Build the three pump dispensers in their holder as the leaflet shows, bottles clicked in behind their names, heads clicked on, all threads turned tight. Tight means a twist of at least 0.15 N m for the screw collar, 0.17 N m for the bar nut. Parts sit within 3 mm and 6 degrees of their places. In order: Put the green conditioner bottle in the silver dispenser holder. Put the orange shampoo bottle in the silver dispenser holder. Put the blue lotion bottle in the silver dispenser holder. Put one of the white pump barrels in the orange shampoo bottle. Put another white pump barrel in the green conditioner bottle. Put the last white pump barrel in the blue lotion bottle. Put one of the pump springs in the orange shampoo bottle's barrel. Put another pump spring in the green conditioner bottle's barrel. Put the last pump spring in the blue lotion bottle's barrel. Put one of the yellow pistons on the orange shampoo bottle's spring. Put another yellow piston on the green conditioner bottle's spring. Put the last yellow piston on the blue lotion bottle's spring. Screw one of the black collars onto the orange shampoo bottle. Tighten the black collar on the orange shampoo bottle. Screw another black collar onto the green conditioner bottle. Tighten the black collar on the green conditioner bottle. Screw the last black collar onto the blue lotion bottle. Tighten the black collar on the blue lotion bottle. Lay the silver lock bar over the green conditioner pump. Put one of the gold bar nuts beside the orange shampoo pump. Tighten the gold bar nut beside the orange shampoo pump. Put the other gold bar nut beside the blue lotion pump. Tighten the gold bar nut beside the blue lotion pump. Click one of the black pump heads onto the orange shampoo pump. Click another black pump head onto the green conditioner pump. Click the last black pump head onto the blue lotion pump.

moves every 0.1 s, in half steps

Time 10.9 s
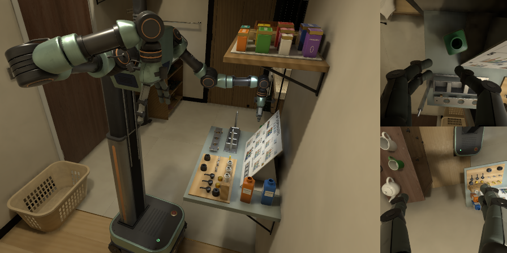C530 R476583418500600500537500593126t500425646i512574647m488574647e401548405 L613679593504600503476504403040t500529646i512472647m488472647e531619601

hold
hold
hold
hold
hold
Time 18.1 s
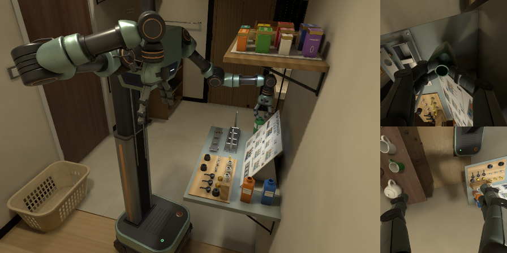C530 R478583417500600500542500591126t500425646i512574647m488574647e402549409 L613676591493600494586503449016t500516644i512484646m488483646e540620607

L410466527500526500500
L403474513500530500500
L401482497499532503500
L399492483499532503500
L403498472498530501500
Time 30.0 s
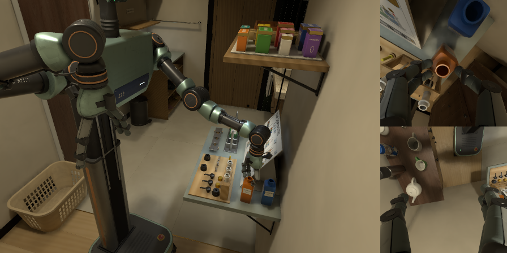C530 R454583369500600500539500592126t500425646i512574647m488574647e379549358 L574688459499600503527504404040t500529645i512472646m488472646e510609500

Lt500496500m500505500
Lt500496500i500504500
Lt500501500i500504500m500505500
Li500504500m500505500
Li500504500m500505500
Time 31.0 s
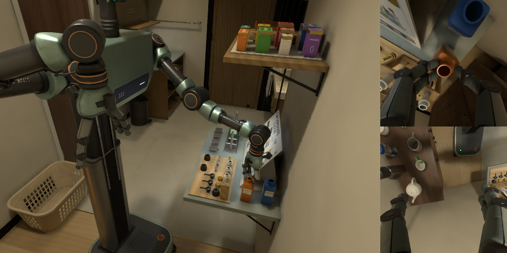C530 R454583369500600500539500592126t500425646i512574647m488574647e379549358 L573687459499600503527504404027t500528645i512483646m488484647e510609500

Li500504500
Li500505500
Li500505500
Li500505500
Li500505500
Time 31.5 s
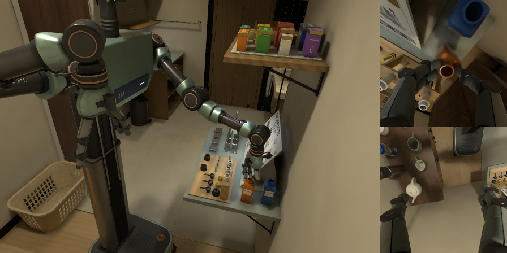C530 R454583369500600500539500592126t500425646i512574647m488574647e379549358 L574687459499600504527504404026t500528645i512488647m488482647e510609500

Li500505500
Lt500494499i500504498m500504499
Lt500482494i500512494m500514495
Lt500471488i500520489m500521491
L498492505t500471487i500523487m500520491
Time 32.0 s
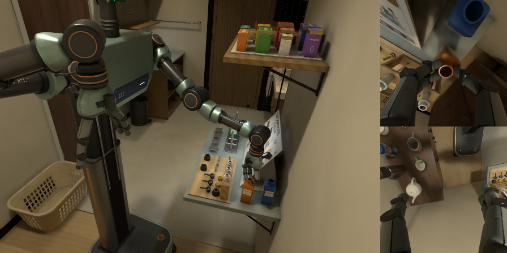C530 R454583369500600500539500592126t500425646i512574647m488574647e379549358 L574688459499600503527504404018t500524644i512490647m488488645e510609500

L498462505t500472487i500526486m500518492
L496428508
L491404518t500477491i500522489m500513495
L487398528t500478492
L481402543499498498500t500475490i500524488m500515494
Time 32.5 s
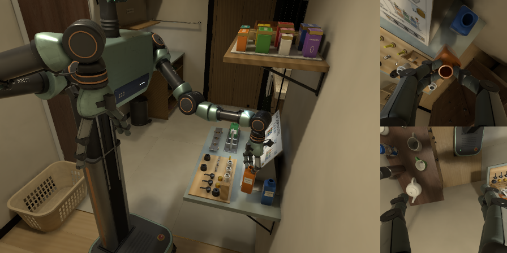C530 R454583369500600500539500592126t500425646i512574647m488574647e379549358 L572670462499600503527503404017t500523644i512490646m488489645e504616501

L477412555496498495500t500472488i500526486m500518492
L473432562492498488500
L472448565489498481500
L470460570487498475500
L470464583487498470500
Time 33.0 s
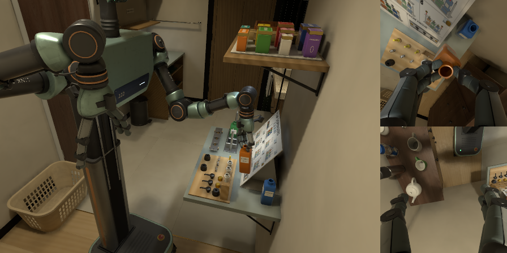C530 R455583369500600500539500592126t500425646i512574647m488574647e379549358 L567654475511599496529493404016t500523644i512490646m488489645e492629509

L472468597490498472500
L480472607494496477500
L490476611498496482500
L499482611503496490500
L504484613507496495500
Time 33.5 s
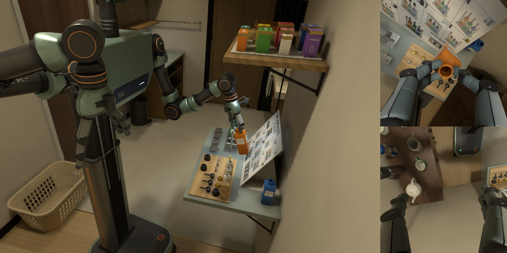C530 R454583369500600500539500592126t500425646i512574647m488574647e379549358 L562646503532594492528482406016t500523644i512490646m488489645e486639536

L509486611509496497500t500475490i500525487m500515493
L511488611511496500500t500481493i500520490m500511495
L514490612510496509500
L516492611510496518500
L520492612509496526500
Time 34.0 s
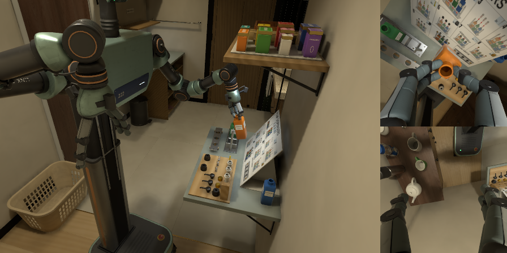C530 R454583369500600500539500592126t500425646i512574647m488574647e379549358 L565644532528596501532492406017t500523644i512490646m488489645e494627574

L523492608505496532500
L524492610502496535500
L524494610501496532500
L521496607499498522500
L520496612498498513500
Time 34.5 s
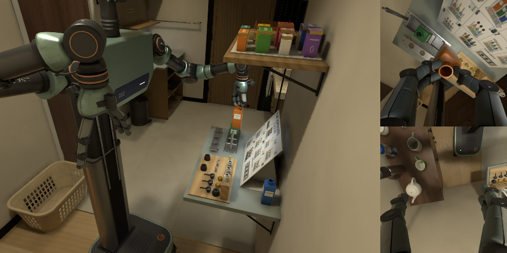C530 R455583369500600500539500592126t500425646i512574647m488574647e379549358 L571643561501600503536503407017t500523644i512490646m488489645e501609590

L518496612499498504500
L519496608500498500500
L519496608
L521500607502496499500
L519512602
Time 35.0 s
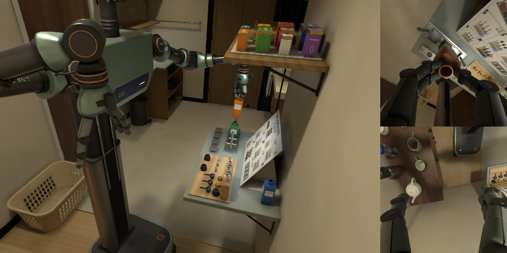C530 R454583369500600500539500592126t500425646i512574647m488574647e379549358 L576643590498600503538503408017t500523644i512490646m488489645e500595600

L515530586t500479492i500521489m500512494
L512552564t500481493i500520490m500511495
L506570536t500479492i500521489m500512495
L501590515t500476491i500524488m500514494
L499598503t500473488i500526486m500516492
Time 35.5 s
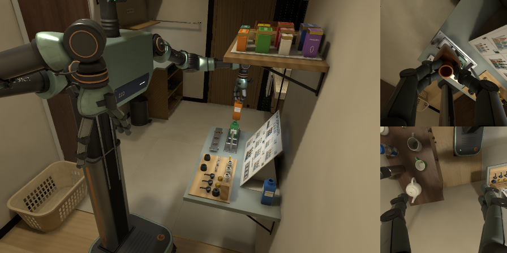C530 R455583369500600500539500592126t500425646i512574647m488574647e379549358 L579655604498600503539503408017t500523644i512490646m488489645e501599597

L497592497t500472487i500527485m500518491
L497566499
L497536499m500517492
Lt500478492i500522489m500513495
Lt500481493i500520490m500510496
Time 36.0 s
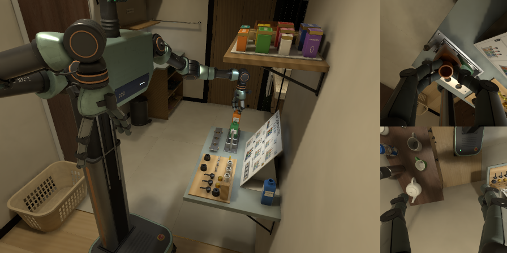C530 R455583369500600500539500592126t500425646i512574647m488574647e379549358 L580673604498600503538504408016t500523644i512491646m488490644e502606591

hold
Lm500511495
L498498501
L499498498
L499498496499498498500
hold
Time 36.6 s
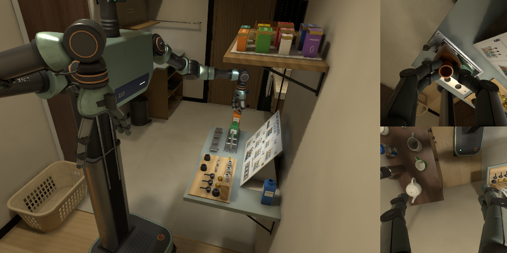C530 R455583369500600500539500592126t500425646i512574647m488574647e379549358 L580673603499600503539504408017t500523645i512490646m488489645e502606591

L496496499500500500500
hold
hold
L498510505
L496522512498500501500
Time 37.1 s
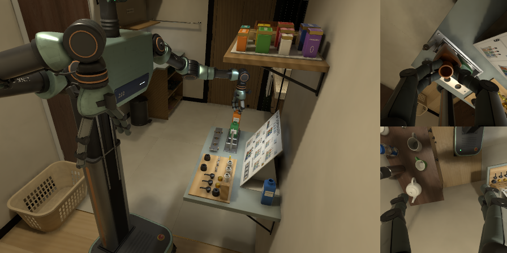C530 R454583369500600500539500592126t500425646i512574647m488574647e379549358 L580673603499600503539504408017t500523645i512490646m488489645e502606591

L495528510
L495526504
L496526501
L497526499
L499526498
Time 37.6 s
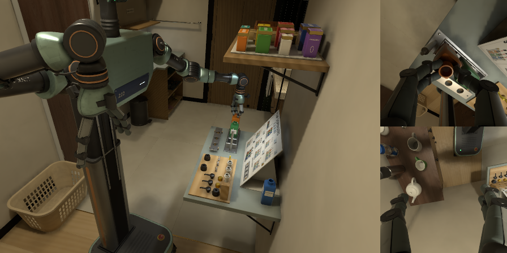C530 R455583369500600500539500592126t500425646i512574647m488574647e379549358 L579682605498600502539503408017t500523645i512490646m488489645e503609588

L498526501
L498528501
L498526501
L496530501t500479492i500522489m500512495
L494538500t500476491i500524488m500514494
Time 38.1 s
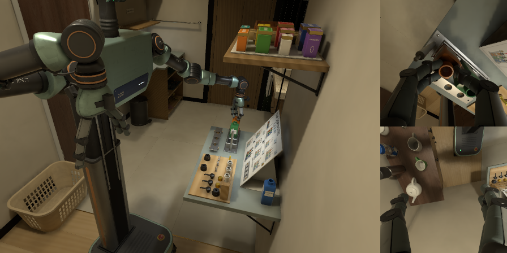C530 R454583369500600500539500592126t500425646i512574647m488574647e380549358 L580686605499600502539503408017t500524644i512491646m488490644e506609584

L496538501t500473488i500523488m500517492
Lt500472487i500525488m500518492
L496526501
L496514501i500525488
L498502501
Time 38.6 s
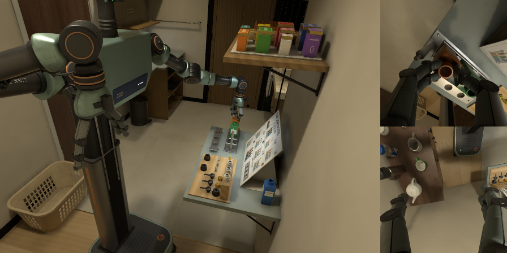C530 R453583368500600500539500592126t500425646i512574647m488574647e379548358 L579686605500600503539502408016t500523644i512490646m488489644e505610585

L496494501
L496492501
hold
L498492501
hold
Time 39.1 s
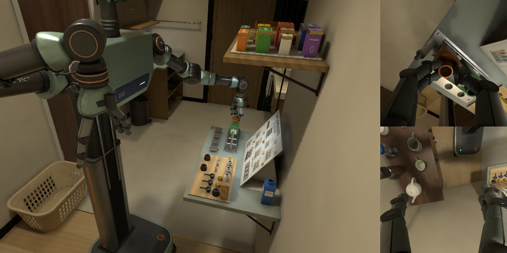C530 R455583369500600500539500592126t500425646i512574647m488574647e379549358 L579686605498600503539503408016t500523644i512490647m488489645e504610586

Lt500479492i500519491m500514494
Lt500493498i500507497m500505498
Lt500501500i500499500m500499500
Lt500502500i500498500m500498500
Lt500502500i500497500m500497500
Lt500503500i500497500m500497500
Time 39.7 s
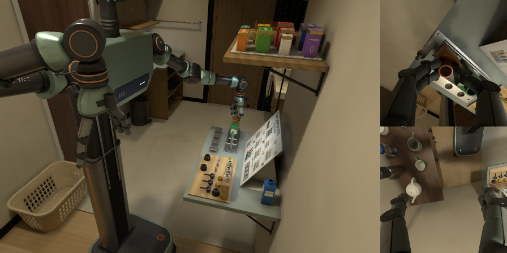C530 R454583369500600500539500592126t500425646i512574647m488574647e379549358 L579686605498600503539503408022t500526645i512488647m488487645e504609586

hold
Lt500500499
Lt500499500i500491499m500494500
Lt500498501i500491500m500493501
L496494499t500498501i500492500m500493501
L496468495
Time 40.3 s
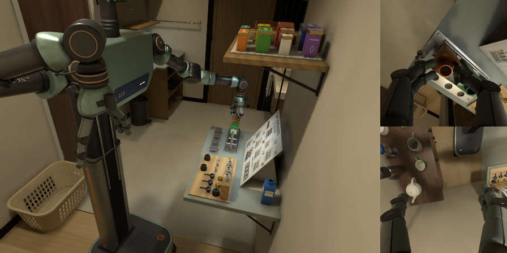C530 R455583369500600500539500592126t500425646i512574647m488574647e379549358 L579685605498600503539503408031t500526645i512478647m488479646e504609586

L496442489
L493434468499508498500
L488444447500518500500
L485460421498532501500
L483476404498542501500
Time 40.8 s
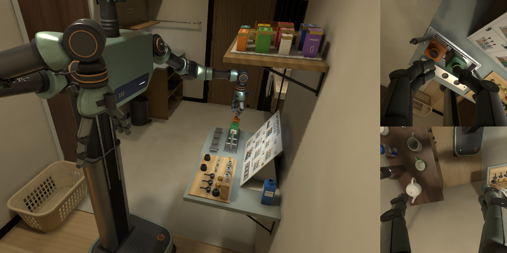C530 R454583369500600500539500592126t500425646i512574647m488574647e379549358 L578672594499600503527503404032t500525645i512476647m488477646e499608593

L482488396498548501500
L482494396498550501500
L481496392498552501500
L482498394500552500500
L482498396499550498500
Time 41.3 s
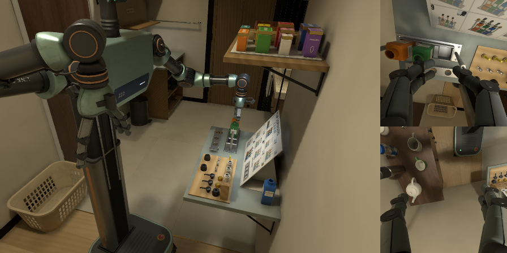C530 R454583369500600500539500592126t500425646i512574647m488574647e379549358 L573670566500600503482503402032t500525645i512476647m488477646e497617585

L482496396499550498500
L482496394500550500500
L482498396500550500500
L482498394500550500500
L482498400500548500500
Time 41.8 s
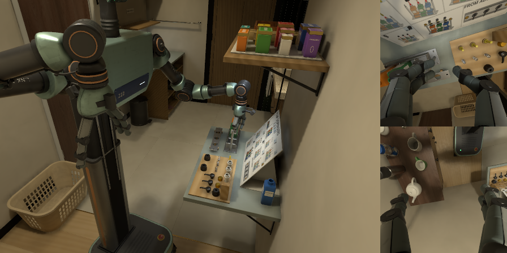C530 R454583369500600500539500592126t500425646i512574647m488574647e379549358 L569670539502600502440503420032t500525645i512476647m488477646e496629566

L483498410500544500500
L487498433500534500500
L493498462500520500500
hold
L499500503
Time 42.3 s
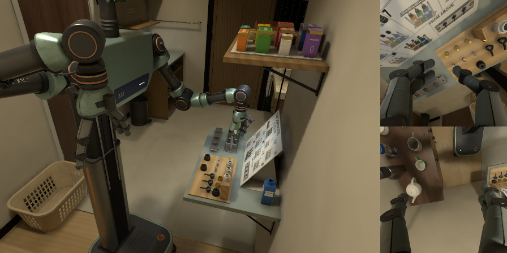C530 R454583369500600500539500592126t500425646i512574647m488574647e379549358 L567670523503600502422504438032t500525645i512476647m488477646e495634551

hold
B500500499
B500502491
B501505477
B502508460
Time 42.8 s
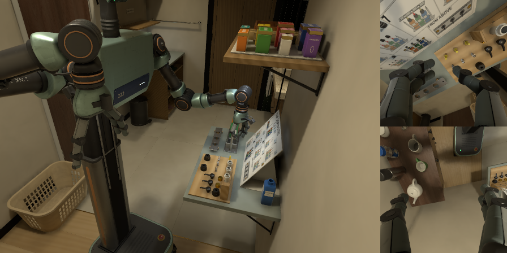C530 R451583368500600500542500591126t500425646i512574647m488574647e376549360 L568670519503600502420503440032t500525645i512476647m488477646e497634550

B503511446
B504513436
B504514431
B504514429
B503514432
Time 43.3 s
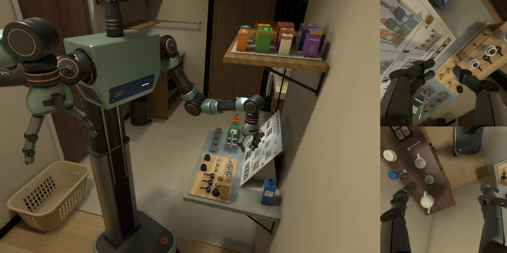C530 R427583369500600500561500579126t500425646i512574647m488574647e352549377 L575670490503600501409503459032t500525645i512476647m488477646e513634535

B503512440
B502509452
B502506468
B501503483
hold
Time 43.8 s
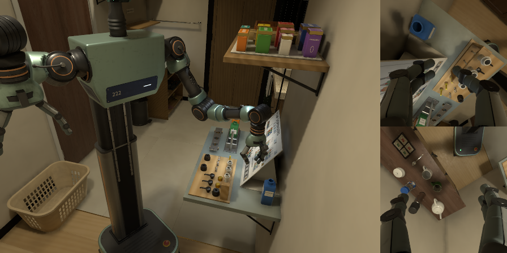C530 R411583373500600500573500569126t500425646i512574647m488574647e338549392 L576670470503600501404504473032t500525645i512476647m488477646e521634524

hold
hold
hold
hold
hold
hold
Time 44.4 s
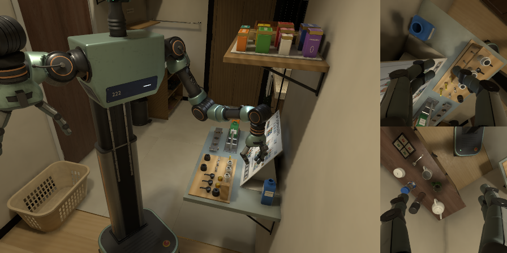C530 R411583372500600500573500569126t500425646i512574647m488574647e338549392 L576670469503600501404503474032t500525645i512476647m488477646e521634524

L516508479
L533518455
L546526437
L552528437
L556526455
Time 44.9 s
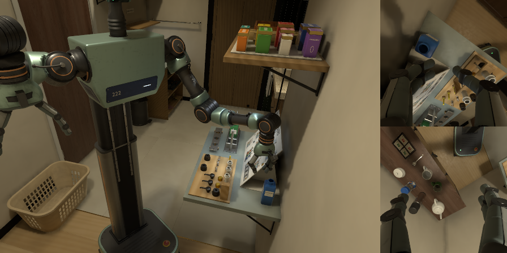C530 R411583372500600500573500569126t500425646i512574647m488574647e338549392 L585675458503600501404503473032t500525645i512476647m488477646e525629510

L556520478499498498500
L553514505
L547510519
L530506519
hold
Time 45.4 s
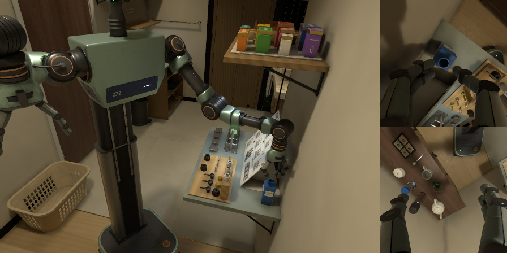C530 R411583373500600500573500569126t500425646i512574647m488574647e338549392 L597679457503600501404503473032t500525645i512476647m488477646e532622505

hold
hold
L494516500t500504500i500496499m500495500
L493534498i500496499
L494540500i500496500
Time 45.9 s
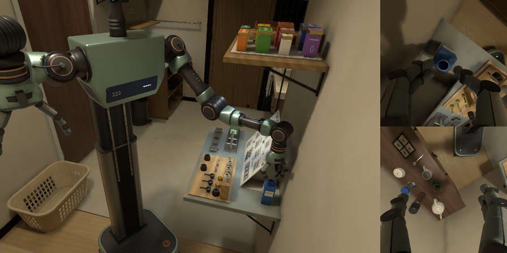C530 R411583372500600500573500569126t500425646i512574647m488574647e338549392 L596683457503600501404504473037t500528645i512474646m488474646e531622505

L499530503
L499516503
hold
L499498503
hold
hold
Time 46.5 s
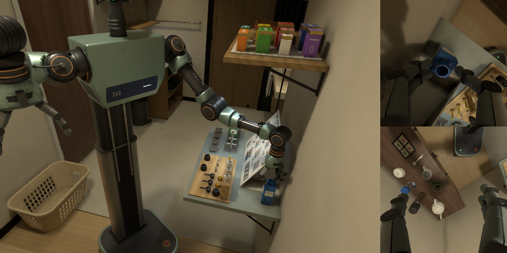C530 R411583372500600500573500569126t500425646i512574647m488574647e338549392 L596687457504600501404504473040t500529645i512472647m488472646e531622504

hold
hold
L499500504
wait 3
Lt500496500i500505500m500505500
hold
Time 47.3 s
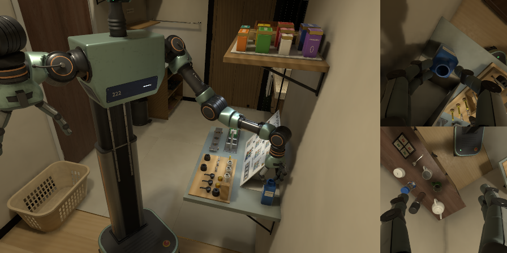C530 R411583372500600500573500569126t500425646i512574647m488574647e338549392 L596687457504600501404504473037t500527645i512474647m488474646e531622504

Lt500496500i500505500
Lt500496500i500505500m500505500
Lt500496500i500505500m500505500
Lt500496500i500505500
Lt500496500i500505500m500505500
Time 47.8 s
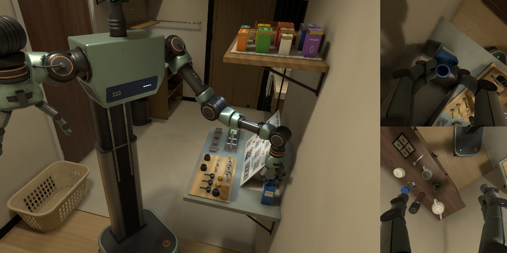C530 R411583372500600500573500569126t500425646i512574647m488574647e338549392 L596687457504600501404504473024t500521645i512481647m488480646e531622504

Lt500496500i500505500m500505500
Lt500496500i500505500
Lt500501500i500501500m500501500
Lt500489496i500509497m500508497
Lt500477489i500518492m500517493
Lt500470484i500524489m500523490
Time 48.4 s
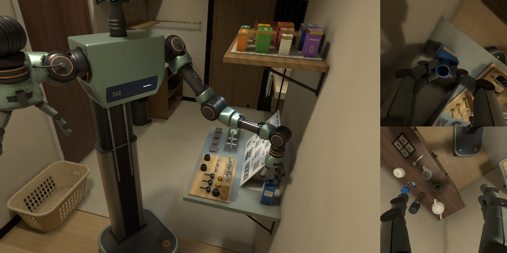C530 R411583372500600500573500569126t500425646i512574647m488574647e338549392 L596687457504600501404504473017t500518644i512484646m488484646e531622504

Li500523489m500522490
L494480502t500472485i500524489m500523490
L485450499500502500500
L466428495500504500500
L439424490500508500500
